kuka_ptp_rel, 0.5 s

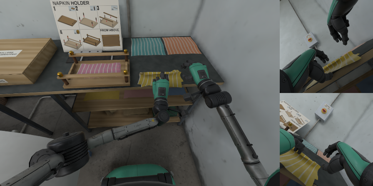R joints -3 26 2 118 15 -19 11, 562 -265 84, 74 8 -66, 66 8 75, 27, tips 15 26 124, 24 67 125, 6 67 125, -10 40 66, -22 39 59. L joints 43 0 -79 74 -67 -65 102, 551 -160 29, 85 -14 -51, -50 7 -86, 42, tips 15 -17 124, 24 -74 125, 6 -74 125, -10 -40 66, -22 -40 60. Torso joints 225. Base. Head -4 44. Camera 143 -6 468, 61 -5 -79, -7 -100 1

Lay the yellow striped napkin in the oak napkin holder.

R: PTP_REL {A1 0.13, A2 0.02, A3 -0.09, A4 -0.22, A5 0.02, A6 0.06, A7 -0.01}
R: GRIP(26.6)
L: PTP_REL {A1 0.74, A2 0.25, A3 0.92, A4 0.21, A5 0.81, A6 0.98, A7 -0.61}
L: GRIP(32.3)
L: SET_thumb({thumb_x 0.2, thumb_y -2.6, thumb_z 0.5})
